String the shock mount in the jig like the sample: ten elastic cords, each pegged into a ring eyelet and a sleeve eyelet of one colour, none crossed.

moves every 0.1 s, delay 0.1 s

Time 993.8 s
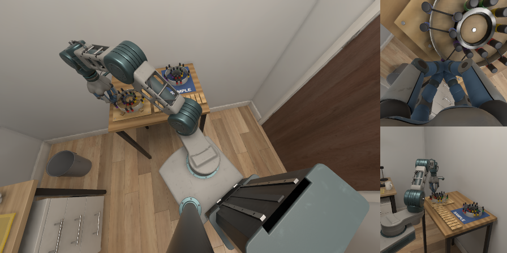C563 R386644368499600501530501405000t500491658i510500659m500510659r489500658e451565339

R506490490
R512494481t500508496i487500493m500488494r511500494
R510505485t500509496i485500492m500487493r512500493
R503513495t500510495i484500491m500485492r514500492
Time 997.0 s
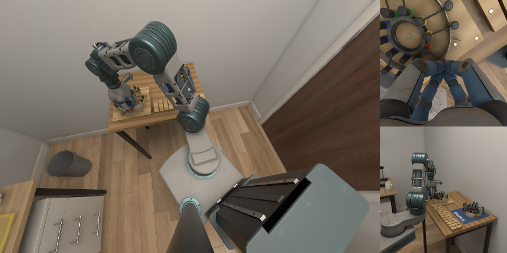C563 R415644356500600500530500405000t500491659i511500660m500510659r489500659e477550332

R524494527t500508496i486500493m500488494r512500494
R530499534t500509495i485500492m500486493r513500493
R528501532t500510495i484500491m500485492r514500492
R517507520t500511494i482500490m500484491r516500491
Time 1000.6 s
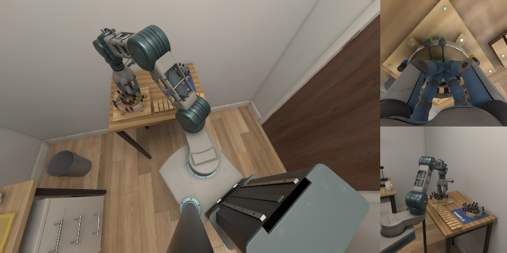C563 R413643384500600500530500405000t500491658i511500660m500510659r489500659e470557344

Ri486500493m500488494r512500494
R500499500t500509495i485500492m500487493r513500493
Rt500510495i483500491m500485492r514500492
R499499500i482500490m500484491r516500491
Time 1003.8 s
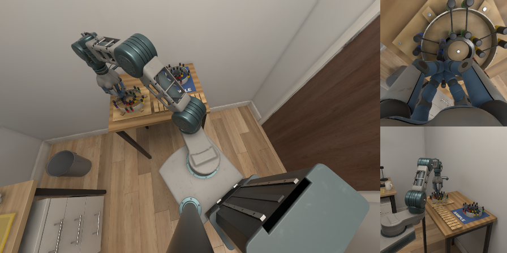C563 R397642374500600500530500405000t500491658i511500660m500509659r489500659e459561341

R500513500t500510495i482500491m500485492r516500492
R500510500t500507496i486500493m500489494r512500494
R500502500
R501493499r511500494
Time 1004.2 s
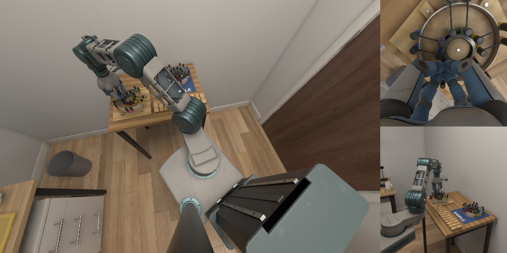C563 R397644374500600500530501405000t500491658i511500660m500509659r489500659e459561342

R506493491
R511496482m500488494r512500494
R509504486t500509496i485500492m500487493r513500493
R503510495i483500491m500486492r515500492
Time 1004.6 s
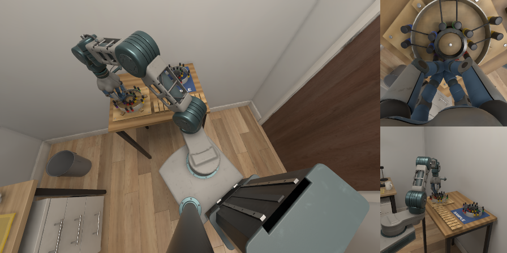C563 R400642369500600500530500405000t500491658i511500660m500509659r489500659e463558339

R500513500t500510495i482500491m500484492r516500492
R500510500t500508496i485500493m500488494r512500494
R500502500t500507496i487500493m500489494
R501494500t500507497
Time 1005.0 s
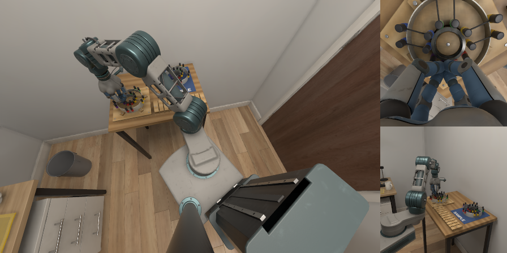C563 R400644369499600500530501405000t500491658i511500660m500509659r489500659e462558339

R510493496
R519496492t500508496i486500493m500488494
R516504494t500509495i485500492m500487493r513500493
R505510498i483500491m500486492r515500492
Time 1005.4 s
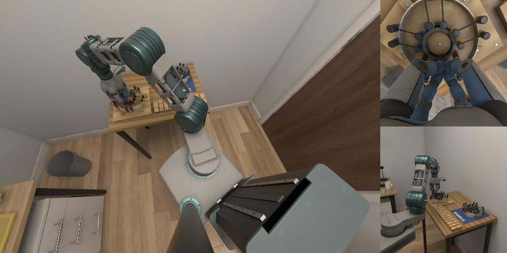C563 R406642366500600500530500405000t500491658i511500660m500509659r489500659e468555337

R500512500t500510494i482500490m500484491r516500491
R500511500t500507496i486500493m500489494r511500494
R500502500
R501494501
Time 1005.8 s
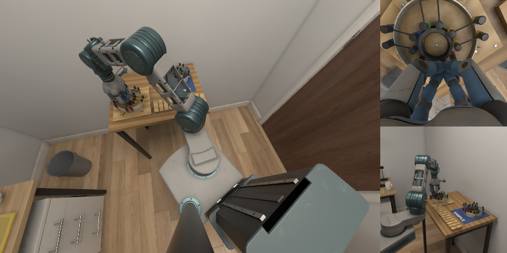C563 R406644367500600500530500405000t500491658i511500660m500509658r489500659e468555338

R511493503
R520496505m500488494r512500494
R516504504t500509496i485500492m500487493r513500493
R506510502i483500491m500486492r515500492
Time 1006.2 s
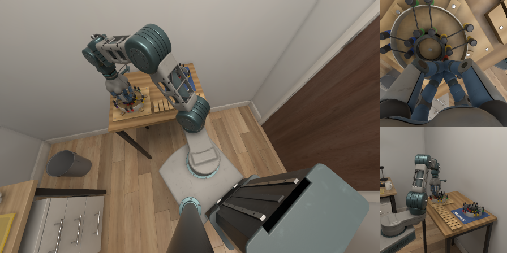C563 R411642368500600500530500405000t500491658i511500660m500509659r489500659e472554337

R500512500t500510495i482500491m500484492r516500492
R500511500t500507496i487500493m500489494r511500494
R500502500
R500493500
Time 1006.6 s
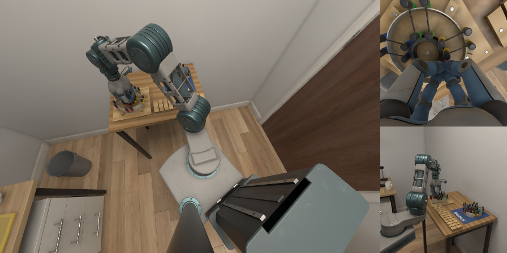C563 R412643368500600500530500405000t500491658i511500660m500509659r488500659e473553338

R500492500
Ri486500493m500488494r512500494
Rt500509496i485500492m500487493r513500493
Ri483500491m500486492r515500492
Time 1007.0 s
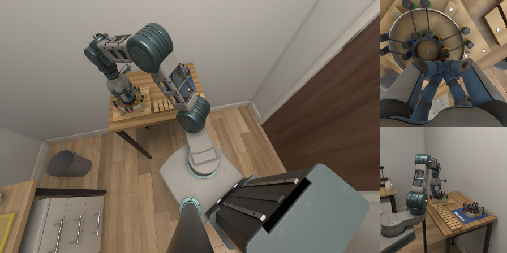C563 R412641368500600500530500405000t500491658i511500660m500509659r489500659e473553337

R501500501t500510495i482500491m500485492r516500492
R507500509t500511494i481500490m500483491r517500491
R513501516i480500489m500482490r518500490
R511505513t500506497i488500494m500491495r510500495
R505511505t500504497i491500495m500493496r507500496
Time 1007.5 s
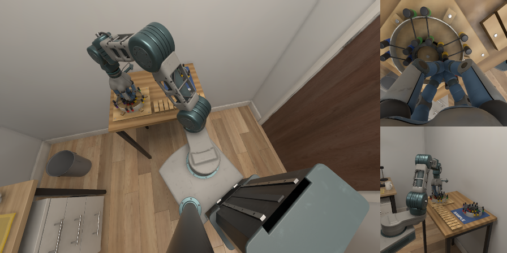C563 R415641371500600500530500405000t500491658i511500660m500509659r489500659e475553339

R500513500
R500511499t500507496i487500493m500489494r511500494
R500502500
R500493500i487500494r512500495
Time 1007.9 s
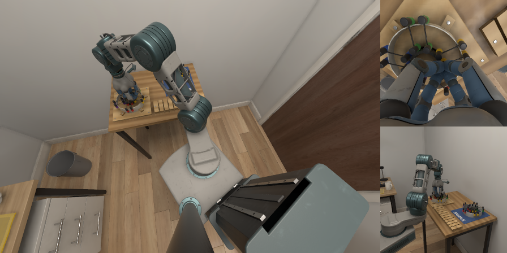C563 R416644373499600500530500405000t500491658i511500659m500509658r488500659e474553340

R500492500
Rt500508497i486500493m500489495r512500494
Rt500509496i485500492m500487494r513500493
Ri483500491m500486492r515500492
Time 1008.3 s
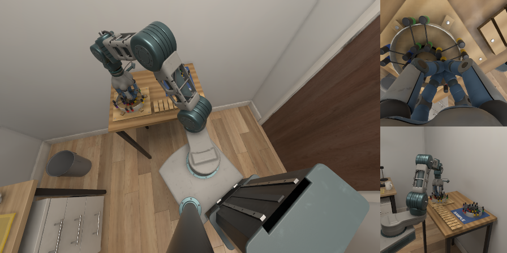C563 R416641372500600500530500405000t500491658i511500660m500509659r488500659e475553339

R500498500t500510495i482500491m500485492r516500492
R500489500t500511495i481500490m500484491r517500491
R500481500
R499477501t500495499i498500496m500500497r501500497
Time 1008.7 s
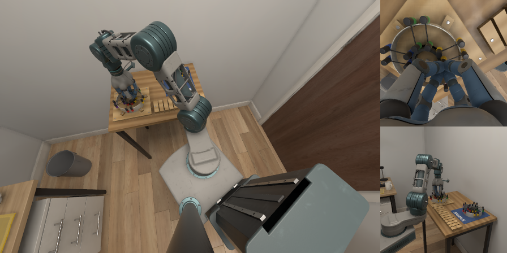C563 R416638373500600500530500405000t500492658i511500660m500509659r489500659e476552338

R498476502t500465502i530500501m500533502r469500501
R498476503t500446501i551500499m500553500r452500500
R498476505t500458499i544500499m500545500r457500500
R496477506t500475496i530500496m500530497r470500497
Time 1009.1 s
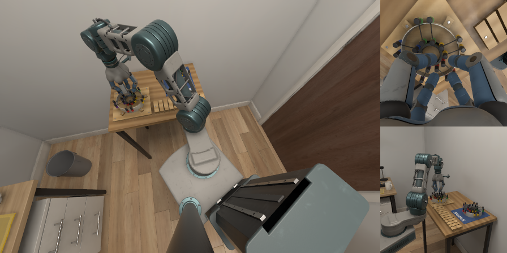C563 R415629373500600500530500405056t500460661i535500661m500535661r465500660e477551338

R494478507t500491497i513500497r486500497
R494479509t500496499
R494479510
R494479510r499500500
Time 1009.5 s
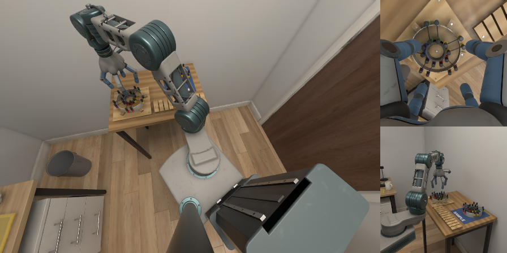C563 R413619377500600500530500405109t500436657i564500658m500564658r436500658e475552338

R493480510
R493483509
R495487508
R498492504
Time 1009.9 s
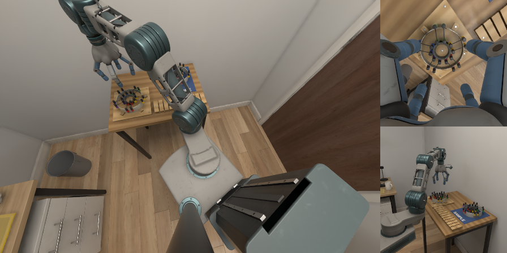C563 R410611381500600500530500405110t500435657i564500657m500565658r435500657e470554341

hold
R500500500
hold
hold
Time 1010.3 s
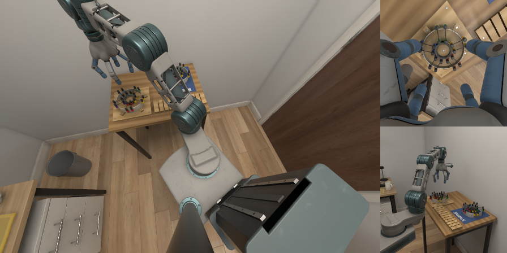C563 R410609382500600500530500405110t500435657i564500657m500565658r435500657e468555341

hold
hold
hold
hold
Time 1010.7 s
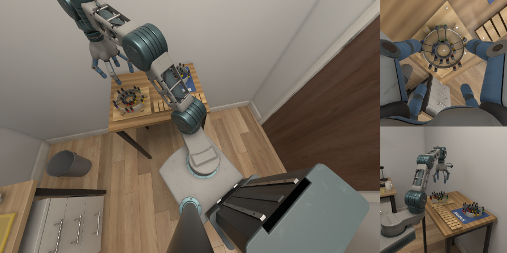C563 R410609382500600500530500405110t500435657i564500657m500565658r435500657e468555341

hold
hold
hold
hold
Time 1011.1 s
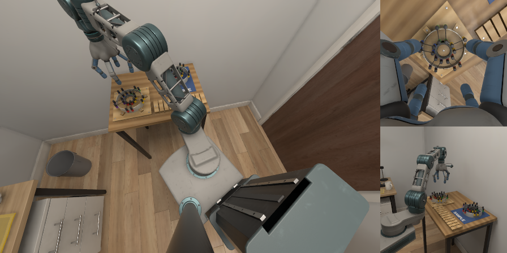C563 R410609382500600500530500405110t500435657i564500657m500565658r435500657e468555341

done
